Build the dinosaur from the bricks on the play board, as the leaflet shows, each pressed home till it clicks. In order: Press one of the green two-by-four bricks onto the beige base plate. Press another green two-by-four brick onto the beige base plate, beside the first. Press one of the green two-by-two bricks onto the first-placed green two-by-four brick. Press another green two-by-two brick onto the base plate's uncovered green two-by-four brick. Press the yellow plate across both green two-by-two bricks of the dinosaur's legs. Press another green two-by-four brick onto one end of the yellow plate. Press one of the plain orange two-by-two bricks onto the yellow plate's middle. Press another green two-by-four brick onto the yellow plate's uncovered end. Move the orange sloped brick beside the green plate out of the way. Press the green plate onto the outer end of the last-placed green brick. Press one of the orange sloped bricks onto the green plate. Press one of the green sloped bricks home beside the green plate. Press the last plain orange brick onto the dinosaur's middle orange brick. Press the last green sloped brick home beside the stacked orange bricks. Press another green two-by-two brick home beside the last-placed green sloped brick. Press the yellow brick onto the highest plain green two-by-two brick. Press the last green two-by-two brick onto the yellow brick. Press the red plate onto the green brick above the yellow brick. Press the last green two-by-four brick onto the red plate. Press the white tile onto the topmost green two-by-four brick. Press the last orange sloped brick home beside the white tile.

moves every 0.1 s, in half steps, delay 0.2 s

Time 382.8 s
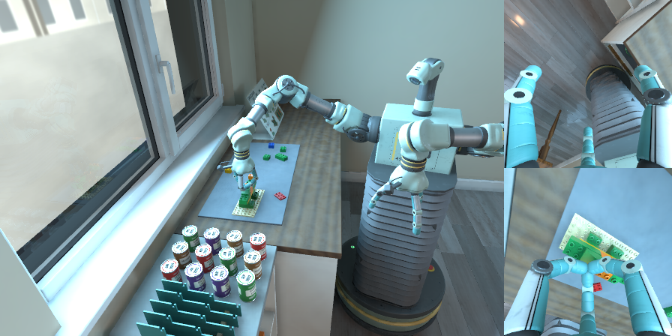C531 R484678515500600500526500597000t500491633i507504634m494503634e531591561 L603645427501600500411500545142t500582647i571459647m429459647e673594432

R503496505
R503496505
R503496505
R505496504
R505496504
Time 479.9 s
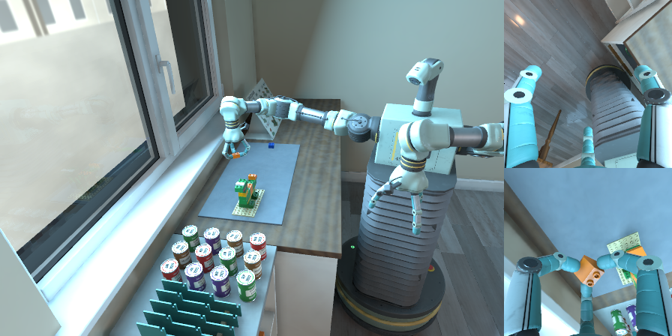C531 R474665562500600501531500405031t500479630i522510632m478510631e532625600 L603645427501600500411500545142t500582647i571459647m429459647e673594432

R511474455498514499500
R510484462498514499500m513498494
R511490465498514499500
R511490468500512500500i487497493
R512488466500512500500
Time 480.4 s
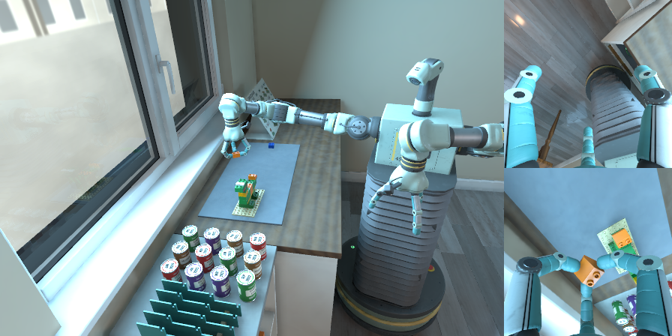C531 R475660553501600501522500402031t500479630i522510632m478510631e528627592 L603645427501600500411500545142t500582647i571459647m429459647e673594432

R512488463499510502500
R512490463499512502500
R510490462499510502500i487498493
R511490458500514500500
R516490423500524500500e494444457
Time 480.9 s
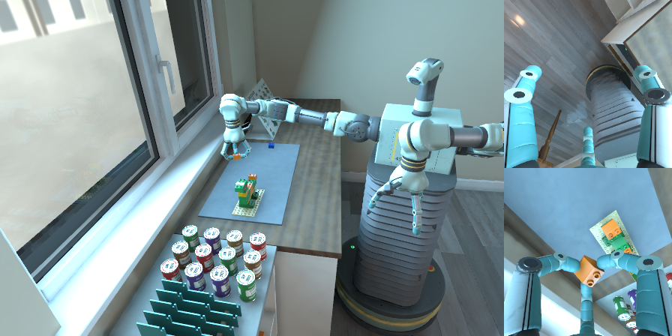C531 R477659546501600501514501401031t500479630i522510632m478510631e527623589 L603645427501600500411500545142t500582647i571459647m429459647e673594432

R522492384500538500500e490430430
R527494347498548499500
R531498332498552499500m513498493
R528502345497546500500
R524506375497538500500
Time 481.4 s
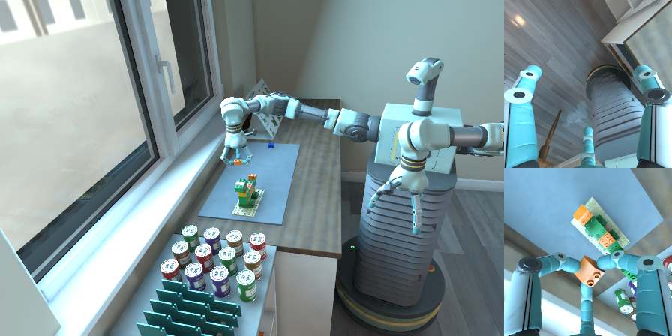C531 R479657529501600502495502400031t500479630i522510632m478510632e526613581 L603645427501600500411500545142t500582647i571459647m429459647e673594432

R517514419t500503499
R511520458497514500500
R507518482
Rm514499493
Ri486498493
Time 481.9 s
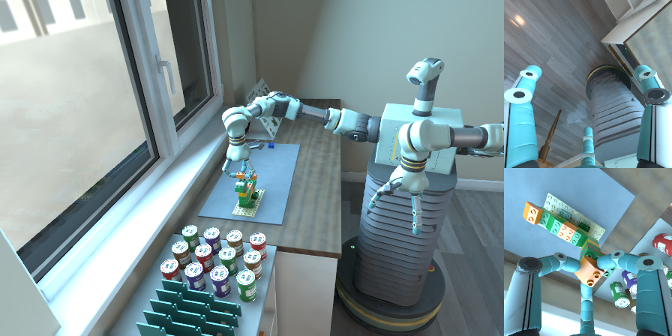C531 R483659509502600501475501403031t500479630i522510632m478511631e524608565 L603645427501600500411500545142t500582647i571459647m429459647e673594432

hold
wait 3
R503500503499504502500
R503504503499506502500
R503506500m514498493
R503508500t500502499
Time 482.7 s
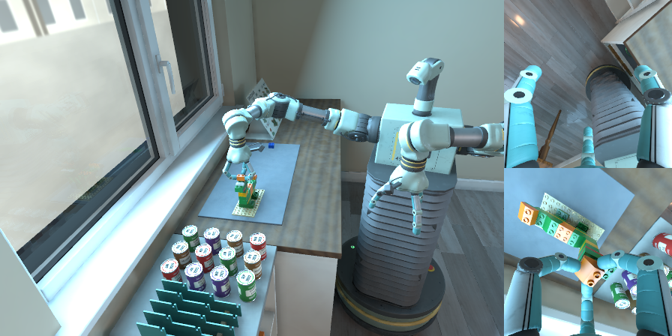C531 R483661509502600500474501403030t500480630i522511632m478511632e524609565 L603645427501600500411500545142t500582647i571459647m429459647e673594432

R503508500
R503510500
hold
Ri485498492
hold
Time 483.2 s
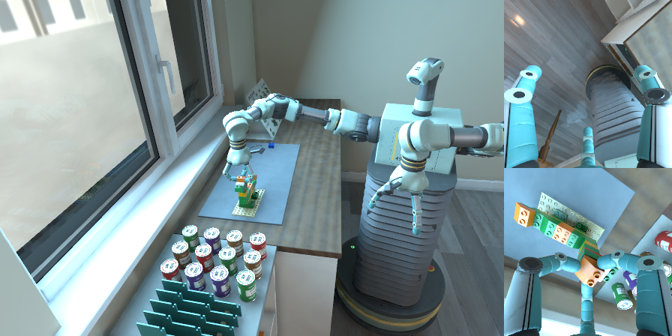C531 R483663508501600500472500404030t500480630i522510632m478511632e524610566 L603645427501600500411500545142t500582647i571459647m429459647e673594432

hold
Rt500501499
hold
hold
R503498503t500501500i492499497m507499497
Rt500500501i500500501m501500500
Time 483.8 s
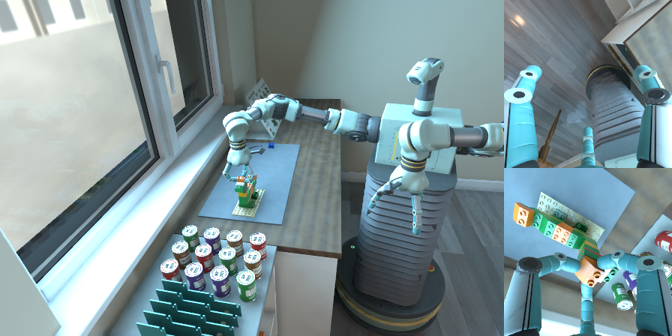C531 R483663508501600500472500404031t500479630i522510632m478511632e524610566 L603645427501600500411500545142t500582647i571459647m429459647e673594432

Rt500498500i501501500m499501500
Rt500497500i503502500m497502500
Rt500495500i504502500m496502500
R504496501t500494501i504503500m496503501
Rt500494502m498502501
Rt500495502i501502501m499502501
hold
R502494501i500501500
